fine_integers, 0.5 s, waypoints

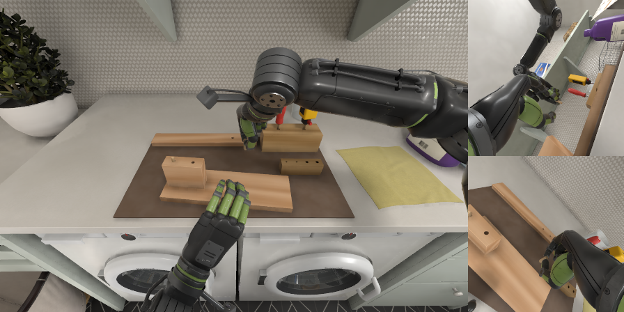R 491 -32 138, 0 -2 -100, 98 17 -1, 0, tips 18 35 106, 19 53 108, 7 44 65, -10 41 58, -22 41 53. L 359 4 102, 99 -14 -4, 5 60 -80, 38, tips 15 -20 124, 21 -73 125, 4 -73 125, -12 -74 122, -28 -76 109. Base. Head 0 41. Camera 106 -1 438, 75 0 -66, 0 -100 0
49142,-3235,13833,20126,24006,-237,0,1754,3519,10576,1921,5332,10828,675,4402,6488,-1025,4119,5791,-2154,4062,5269,35885,441,10183,-6479,15472,-8183,3771,1496,-2042,12403,2078,-7311,12530,430,-7314,12529,-1243,-7374,12183,-2766,-7562,10941,0,0,0,-9,7193

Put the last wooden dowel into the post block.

46917,8243,13816,21536,22618,-169,0,1848,3861,10444,1984,4932,10624,672,4403,6479,-1053,4147,5777,-2099,4057,5251,35856,557,10205,-6475,15474,-8194,3758,1468,-1974,12404,2070,-7327,12600,426,-7326,12530,-1240,-7392,12187,-2765,-7533,10933,-8,1,0,-36,7189
